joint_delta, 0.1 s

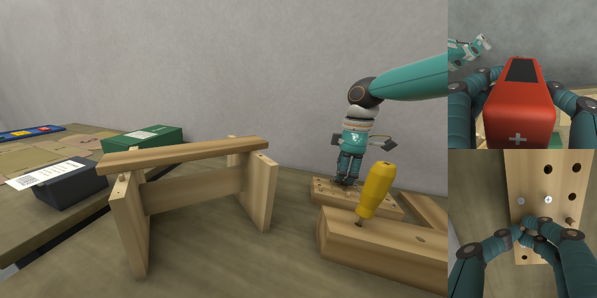R joints 79 49 -80 50 93 -74 -138, 594 -337 815, -1 -1 -100, -91 42 0, 0, tips 0 -9 144, 12 8 146, -12 1 143. L joints 100 142 -74 119 -65 106 59, 167 527 1134, -2 1 -100, 54 84 -1, 35, tips 0 25 144, 12 -27 146, -12 -27 146. Torso joints 477. Base. Head 0 22. Camera 201 0 1068, 93 0 -38, 0 -100 0

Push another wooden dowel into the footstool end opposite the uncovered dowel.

R500500500500500501500500t500508496i500488495m500497499 L500499502499501502501485t500456474i500540480m500539482
